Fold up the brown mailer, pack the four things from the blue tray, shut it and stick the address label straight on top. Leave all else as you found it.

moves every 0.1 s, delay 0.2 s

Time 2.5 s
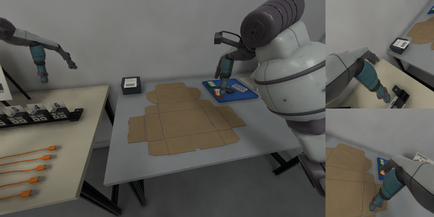C542 R567559361500600500525500597119t521486652i530630654m506630655e622583279 L391551374500600501476501403119t521513652i530370654m506370654e340564268

hold
R500498500 L500498500
R500494500e500494500 L500494500e498492498
R500489500e499489499 L500489499e497484496
R500483499e498485498 L500484499e497478495
R500480499e496482498 L500480499e497475495
R500476500e496479499 L500476500e497471496
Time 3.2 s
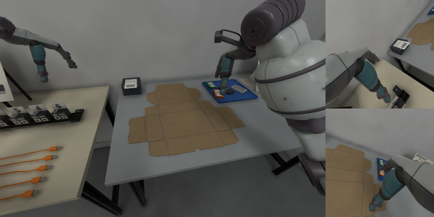C542 R567558362500600500525500597119t521486652i530630654m506630655e621583280 L391550375500600501476501403119t521513652i530370654m506370654e340563268

R500472500e495477501 L500472500e496468496
R500473500501500500500e496477501 L500473500501500500500e497469496
R500477500e497479499 L499476500e498474496
R500479500e497480499 L500480500e499477497
R500478500e497480500 L500479501e499476498
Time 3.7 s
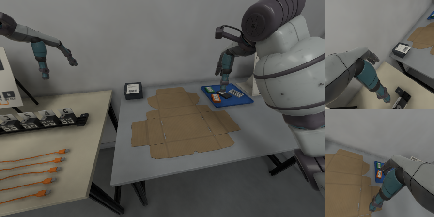C542 R568556364500600501525499597119t521486652i530630654m506630655e620582282 L392548377500600501476501403119t521513652i530370654m506370654e339557269

R500481500e497482499 L500481500e499478498
R500481500e497481499 L500480500e499478498
R500480500e497480499 L500479500e499478498
R500479500e497480499 L500478500e499478499
R500480500e497481499 L500481500e500479498
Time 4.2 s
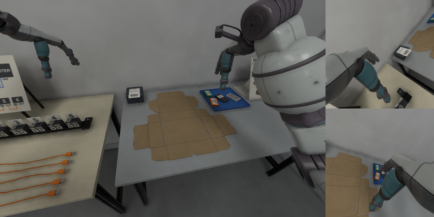C542 R568556367500600501525499597119t521486652i530630654m506630655e619583284 L393548380500600502476502403119t521513652i530370654m506370654e339555270

R500480500e497481498 L500481500e500479498
R500478500e497479498 L500479500e500478498
R500476500e496478498 L500477500e500477499
R500477500e496478497 L500476500e500476498
R500478500e497477496 L500477500e500477498
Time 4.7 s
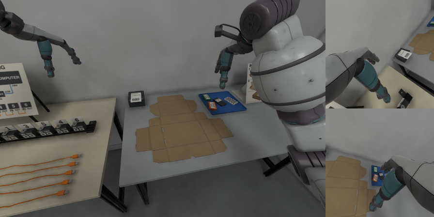C542 R569556370500600501525499597119t521486652i530630654m506630655e618585287 L393549383500600502476502403119t521513652i530370654m506370654e339556273

R500477500e497477496 L500477500e500477498
R499477500e496477496 L500477500e501478498
R499477500501500499500e496477495 L500477500e501478498
R500479500e496478493 L500479500e501479498
R500480499500500500500e496478493 L500480500e501480498
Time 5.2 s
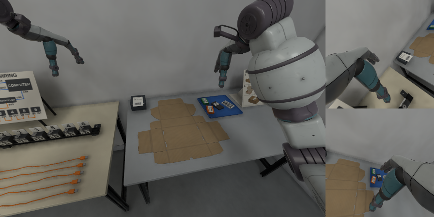C542 R570558375500600501525499597119t521486652i530630654m506630655e617585289 L395550387500600502476502403119t521513652i530370654m506370654e341556277

R500482500e495479492 L500481500e502481498
R500487500e494482490 L500486500e502482497
R500492501499500500500e494486489 L500492501e502486496
R501499501e495495493 L500499501499500500500e501493498
R500504501 L500503501
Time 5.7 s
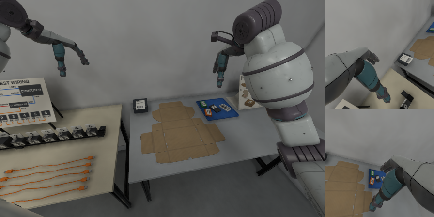C542 R572563382500600501525499597119t521486652i530630654m506630655e616589292 L396555395500600502476502403119t521513652i530370654m506370654e344561283

L501502501
hold
hold
hold
hold
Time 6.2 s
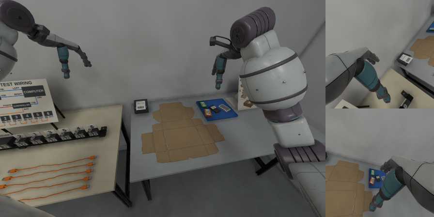C542 R572566383500600500525500597119t521486652i530630654m506630655e616590292 L397557396500600501475501403119t521513652i530370654m506370654e344561284

B499497503
B497492506
B496488509
B494484512
B493480515
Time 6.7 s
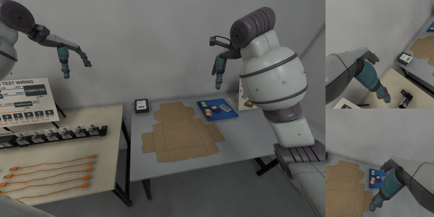C542 R572565383500600500525500597119t521486652i530630654m506630655e616590291 L397557395500600501475501403119t521513652i530370654m506370654e344561285

B492476518
B491473521
B490470524
B489468525
B489465527
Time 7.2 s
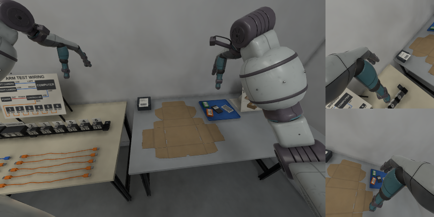C542 R572565383500600500525500597119t521486652i530630654m506630655e615590292 L397557395500600501475501403119t521513652i530370654m506370654e344561286

B488463528
B487462530
B487461530
B487460531
B487460531
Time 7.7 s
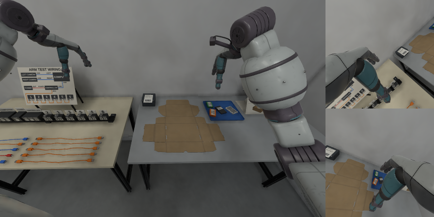C542 R572565383500600500525500597119t521486652i530630654m506630655e616590292 L397557396500600501475501403119t521513652i530370654m506370654e344561284

R501500500 B487461530
B488461529
B488463529
B488465528
B489467526
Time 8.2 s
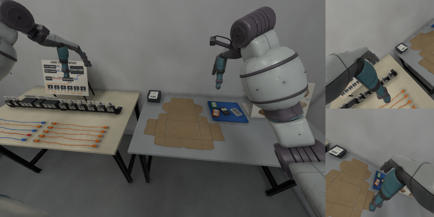C542 R572565383500600500525500597119t521486652i530630654m506630655e615590292 L397557396500600501475501403119t521513652i530370654m506370654e343561287

B490469523
B491472521
B491476519
B493479516
B494483513
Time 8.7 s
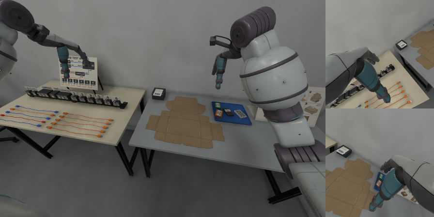C542 R572565383500600500525500597119t521486652i530630654m506630655e615590292 L397557396500600501475501403119t521513652i530370654m506370654e344561284

B496487510
B497492507
B498496504
hold
hold
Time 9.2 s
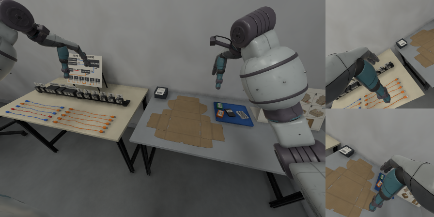C542 R572565383500600500525500597119t521486652i530630654m506630655e615590292 L397557396500600501475501403119t521513652i530370654m506370654e344561284

hold
hold
hold
hold
Ri498500500m500490500
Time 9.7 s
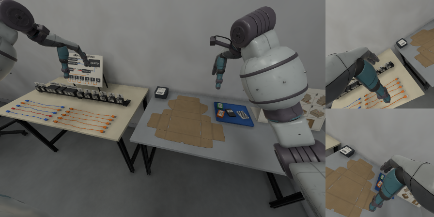C542 R572565383500600500525500597119t521486652i530630654m506630655e616590292 L397557395500600501475501403119t521513652i530370654m506370654e344561284

Ri496500500m500463493
Ri493500499m501436468
Ri494500499m502440450
Rm503466450
Rm502489470
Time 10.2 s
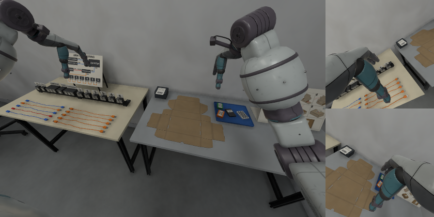C542 R572565383500600500525500597090t521486652i523629653m507565624e616590292 L397557395500600501475501403119t521513652i530370654m506370654e344561284

hold
Rm500499496
hold
hold
hold
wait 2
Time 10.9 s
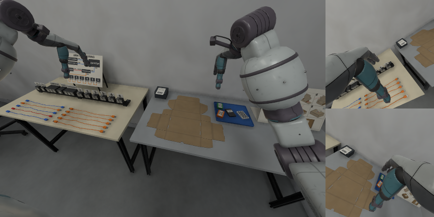C542 R572565383500600500525500597085t521486652i522629653m508554593e616590292 L397557395500600501475501403119t521513652i530370654m506370654e344561284

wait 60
R508521504499500500500t500502501i499491502e516500488 L517515505499500500500
R516541509498500501500t500505501i499487502e522507479 L534531510498500500500
R523554511497500501500t500508501i500486501e517517476 L544541513497500501500
R523553512497500502500t500511501i500489500 L544537513
R521551511498500501500t500512501i500490500 L542537512498500501500
R519550510498500501500i500490498 L540537511
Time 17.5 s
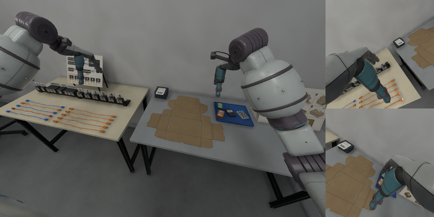C542 R580584386499600496525504597069t522494654i522613654m508554593e622595283 L412571400500600498476498403119t521514652i530370654m506370654e351571291

R519550509498500501500t500505499i501489492 L540537511498501500500
R520551510498500501500t500506499 L541538511498501501500
R521552511498500500500t500508500i501496492 L542538512498500501500
R521552511498500500500t500508498i501496492 L542537512
R521551510498500501500t500510491i501496492 L541538512498500500500
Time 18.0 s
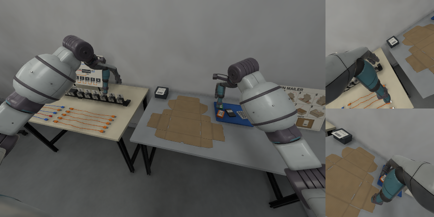C542 R590611392498600491525509596048t522507653i523598646m508554593e623604275 L434591406498600493475493403119t521514652i530370654m506370654e364583302

R520550510498500501500t502511484i501498495e494516491 L540538511498500501500
R520551510498500501500t500504493e493514493 L541537511498500501500
R519552510498500500500t501502494 L541538511
R520551510499500500500t500501500i500499500 L541537512499500500500
R517552509499500500500t500504499i500496500m500500498 L541538512498500501500
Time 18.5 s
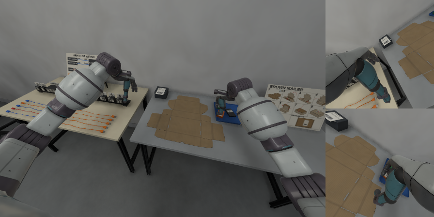C542 R602640397496599485524515596034t523520641i524594638m508554593e621610272 L458613412497599489476489404119t521514652i530370654m506370654e380595311

R513552507t500501497i499500500m501500500 L541537512
R509551505t501501496i500501500m500500501 L541537511499500500500
R505545502 L541538511499500500500
R501536500i500501500 L540537511499500501500
R499525500 L540538511
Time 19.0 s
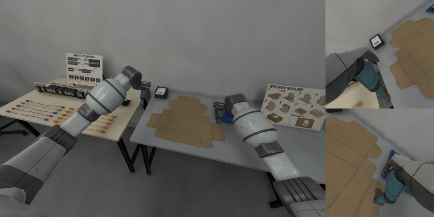C542 R608665400496599484524516596031t524522637i524594638m508554593e616616270 L479633418496599485476485404119t521514652i530370654m506370654e399604318

R499519499 L537540510500500500500
R500514500 L530545508e525513501
R500513500 L520547506
R499508500 L509543503
R499503500 L502536500
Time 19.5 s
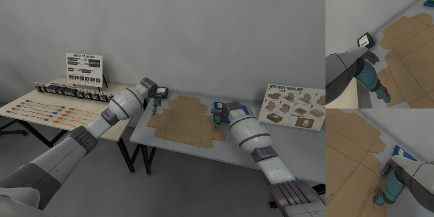C542 R607674400496599485524516596032t524522637i524594638m508554593e614619269 L494653422496599484476483404119t521514652i530370654m506370654e415610320

L498526500
Ri500501501 L499519500
L500515500
L500514500
Ri500502502 L500508500
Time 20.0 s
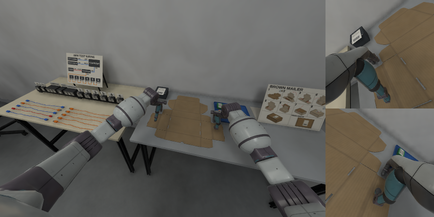C542 R607674400496599485524515596031t524522637i524593637m508554593e614619269 L495666422496599484476484404119t521514652i530370654m506370654e417615318

hold
hold
hold
R501503497i499502501 L497503496
R502503493 L495503491m500499501
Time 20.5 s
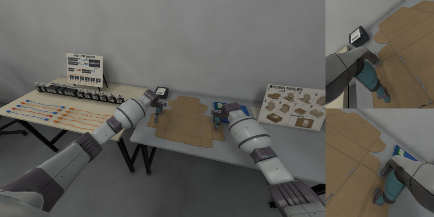C542 R607674401496599486524515596032t524522637i524594638m508554593e614619269 L496668423496599486476486404119t521514652i530370654m506370654e417616317

R500503486 L493502484m500500501
R497503479e511506482 L493502478m500502501
R494503475e512507479 L493503475m500504501
R494504474 L494503475m500505501
R494504476 L493502475e482501489
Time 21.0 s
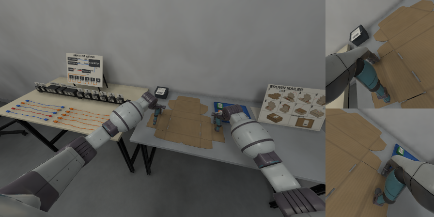C542 R607674393497599486524514596033t524522637i523596638m508554593e618621262 L493667414496599487476486404119t521514652i530370654m506366654e410618312

R495504476i500499501 L493502475m500505501
R494504475 L493502475m500505501
R494504474i500499500 L494502475m500505501
R494504474i500499500 L494502475
R495503477i500499500 L494502477
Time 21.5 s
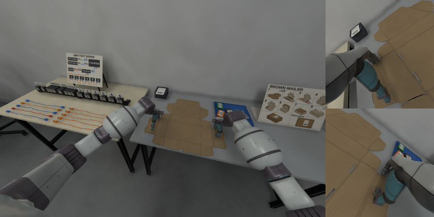C542 R603674380497599486524514596032t524522637i524596638m508554593e622625250 L490667401496599487476486404119t521514652i530370654m506370655e401620305

R497501487 L496501487
R500497499t500501497i500499500 L498497497
R504484518t500505497 L500487502m500501500
R507470531500500500500t500508497 L501478502499502500500
R502461529504500499500t499501501i500498500 L505483499500508499500m500497499
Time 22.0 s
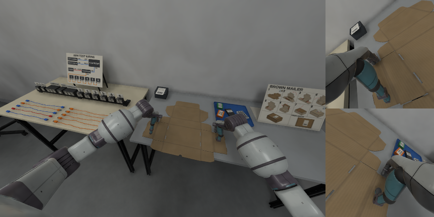C542 R603669379496599485524515596029t524525634i524594638m508554593e623625248 L488663395496599485476485404119t521514652i530370654m506373655e397620302

R493464514509500498500t500505500i501491498m500500497 L509495497500515499500
R481475488512500497500t500498499i501498497m501500500e508506478 L513500495500518498500
R473487465513500497500t501500499i501497498 L513499496501519498500
R469497452512500497500t500500499i500496499m500500501 L513500496501519498500
R468499451512500498500t500504500i501494500 L513500497501519497500
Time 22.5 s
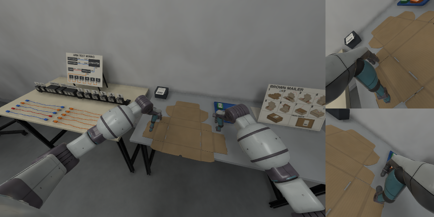C542 R597656379500600500525499597024t524527633i525590636m509554593e625624245 L493661394494599488453486413119t521514652i530370654m506370654e396617304

R467500452512500498500t500504500 L512500498501519497500
R467501452512500497500t501506499i501494498m500500499 L512502497500519498500
R467500451512500497500t501512496i502488495m500500496 L512501497500518498500
R467500451512499497500t500499500i500501500m500500501e494512448 L513500497501518497500
R467501451512499497500t499497501m500500502e491511448 L513500496501519497500
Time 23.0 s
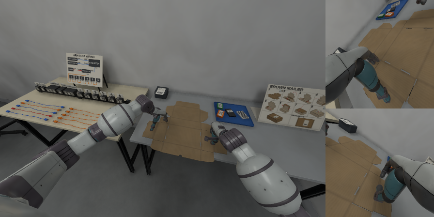C542 R579655353506597525524474594007t525538631i527576632m509554590e624634218 L500661393494599492423490437119t521514652i530370654m506370654e397614307

R466501453512500497500e485512448 L513501497501519498500
R462503458512500497500i499503501e476515452 L513501497501519498500
R457506465512500497500e468518458 L512501497500519498500
R451511477512500497500e458522468 L512501497500518498500
R450516489512500497500e452523477 L512501498501518498500
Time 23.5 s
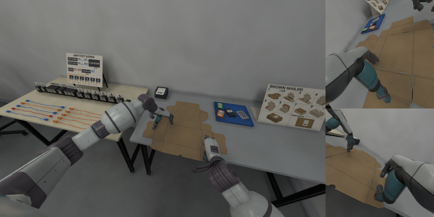C542 R559656333511588546521453586016t524533633i525584635m509554593e614641193 L507661391496600496406494468119t521514652i530370654m506370654e400613311

R458528499510500498500e456519484 L512501498501519498500
R470539504507500498500e465513488 L512501498500519498500
R485539506504500499500e479507493 L513500497500519498500
R495533505e490503496 L514501497501518498500
R500520502e497501498 L514502496501518498500
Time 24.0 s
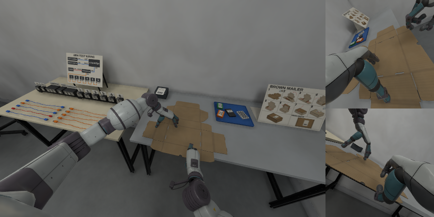C542 R544672335515581557520441579016t524533633i525584635m509554593e595650186 L514661390499600499400499502119t521514652i530370654m506370654e408612316

Re500500499 L514504497500517499500
R500501500 L514512497500510500500
L512519498500503500500
L508522498
L502518499
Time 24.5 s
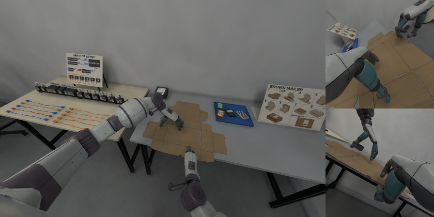C542 R544675335514581557520442579016t524533633i525584635m509554593e593650186 L520666388500600500402500521119t521514652i530370654m506370654e416613319

L500515499
L499516499
R500501500 L500516499
Lm499499502
hold
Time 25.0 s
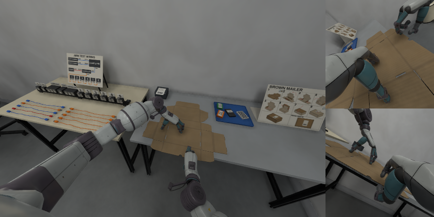C542 R544675336514581557520441579016t524533633i525584635m509554593e594650187 L522671389503600501402503521119t521514652i530370654m506370653e418615319

hold
L499515500m499498502
Lt501498501
R501500503 Lm499497503
R501500505
Lt500498501m498497502
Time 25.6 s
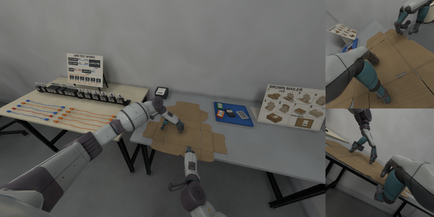C542 R544675336514581557520441579016t524533633i525584635m509554593e594650187 L522670389504600501402504521119t522515652i530370654m507371655e418615319

Lt500498501m498497501
Lm498496501
hold
R501502504 Lm498496501
R501510510 Lm497496501
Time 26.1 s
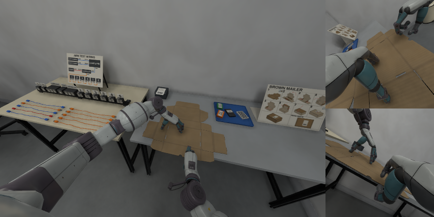C542 R544675336514581557520441579016t524533633i525584635m509554593e594650187 L521670389504600501402504521119t521514652i530370654m507371655e418615318

R502516515 Lt500497501
R503512516 Lm497496500
R504505516 Lm497495500
R504503516
R504500515
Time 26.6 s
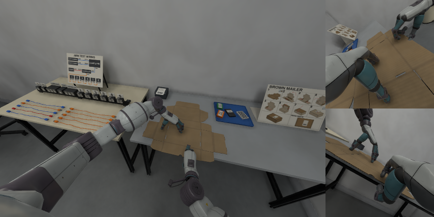C542 R545679343514581557520441578016t524533633i525584635m509554593e592652191 L521670389504600501402504521119t521514652i530370654m506370654e418615319

R503492510e506499509
R503482507498500501500e509498511
R503477509493500502500e511498520
R504476513487500503500
R504476518484500504500
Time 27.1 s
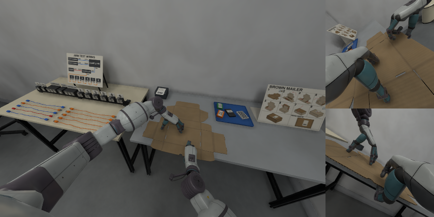C542 R546672346513585552521447582018t524531634i525585635m509554593e595651197 L521670389504600501402504521119t521513652i530370654m505369654e418615319

R504477522484500504500
R505481525483500504500t501502499 Lm500498501
R506485528484500504500
R506490531485500504500t502502498e501492551 Lm500499501
R507495532488500503500t502503498 Lt501499500m500500501
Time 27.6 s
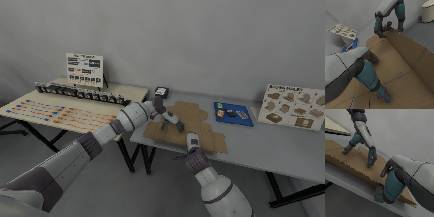C542 R548663356507596527524472593019t523530634i525585635m509554593e597649219 L521670389504600501402503520119t521513652i530370654m504367654e418615318

R507500533493500501500t502504498 Lm501500501
R507506532t501504498 Lm501501501
R507512530
R507514525t500505498 Lm501502502
R504511515500500501500
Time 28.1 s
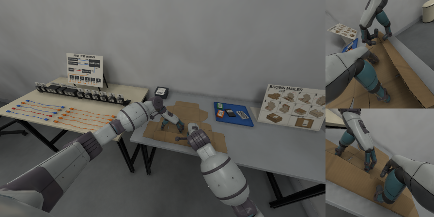C542 R552664369505598519524481595018t525531633i525585635m509554593e596646236 L522670389504600501402503520119t522514651i530370654m505367654e418615318

R501502503 L499515498m502503502
R497492485t501504500 Lt500497501
R493485470e507502482 Lm503504502
R491489460 Lt500496501m503505502
R490494457t501500501 Lt500496501
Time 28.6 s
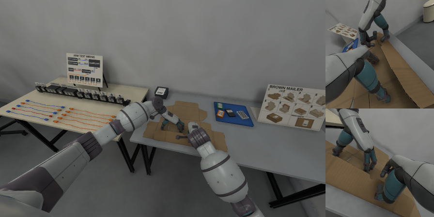C542 R550661363504598519524480595014t524535632i525585635m509554593e597647233 L522670389504600501402503519119t522514652i530370654m504367654e418615318

R490489459 Lt500495501m503506502
R495482467499498500500t500498501 Lm504507502
R510487480498491500500t499497501e529489487 Lt500494501
R523495489498485499500t499498500e547479487 Lm504508502
R530497494499482500500 Lm504509502
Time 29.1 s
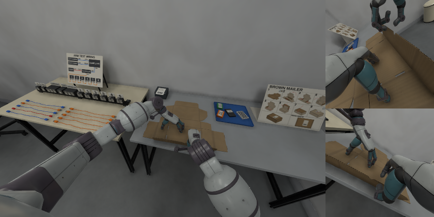C542 R550655347503598519516481597016t525533633i525585635m509554593e603647221 L522670389503600501402503519119t522514651i530370654m505366654e418615318

R530498494499481501500 Lm504510502
R530498494499481501500 Lm504510502
R530497495499481501500 Lm504511502
R530497495499481501500
R530497495499483501500 Lm504512503
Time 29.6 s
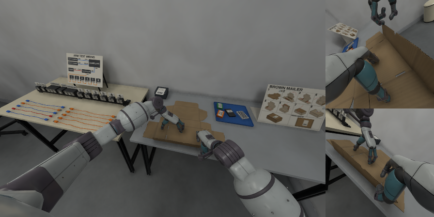C542 R563654343498598518486482597016t524533633i525585635m509554593e629631214 L522670390503600501402503519119t522513651i530370654m505367654e418615318

R531496494499486501500 Lm504513503
R528497494499489501500
R517498497 Lm504514503
R506500500
Lt499495501m504514503
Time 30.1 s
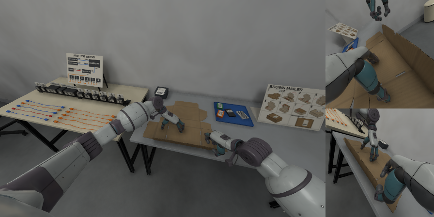C542 R576652340494598517465482592016t524533633i525585635m509554593e646613209 L522670390503600501402503519119t522513651i530370654m505367654e418615318

Lm504515503
hold
Lm504516503
R500503501
R500503500 Lm504516503
Lm504516503
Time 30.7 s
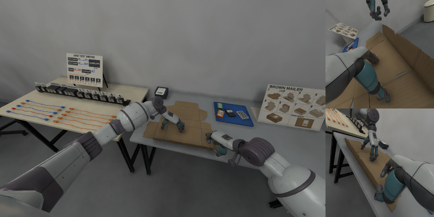C542 R576652340494598516465482592016t524533633i525585635m509554593e646613209 L522670389504600501402503519119t522513651i530370654m506368654e418615318

R500501501 Lm504516503
Lm504516503
Lm504516503
hold
Lm503516502
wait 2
R500500502 L497514498m502515502
R500499502e503501502 L497513498e500501505
R500499502e505505503 L497513499e498506506
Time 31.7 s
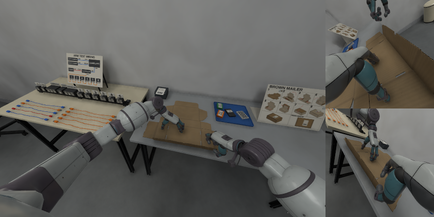C542 R576652340494598516465482592016t524533633i525585635m509554593e646613209 L522670389504600501402503519119t521512652i530370654m507371654e418615318

Re505511504 L497513499t500495501m501513503e497513507
Re506514505 Le496517507
R500500502e506516506 Lm501512503e496519508
R500501502e506516506 L497514499m501512502e497518508
R501501502e505514505 L498515499m501512502e498516507
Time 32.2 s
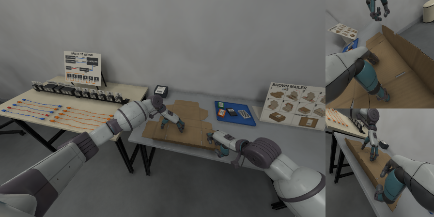C542 R575643334494598516465483592016t524533633i525585635m509554593e647610206 L521661384504600501402504520119t521511652i530370654m507371655e413613316

R501502502e504510504 L497516498e500513505
Re502507503 Lt501495501m501511502e501509503
L497516499m501511502
hold
Lm501510502
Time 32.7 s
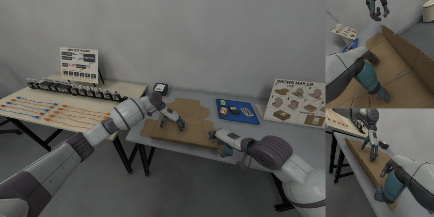C542 R574636331494598517465482592016t524533633i525585635m509554593e648608204 L520654381504600501402503520119t521511652i530370654m506371655e411611315

Lt502495501
hold
Lm501510502
Lm501509502
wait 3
R503517505500498500500
R506533508 Lt502496501m501509502
R507542509499497500500
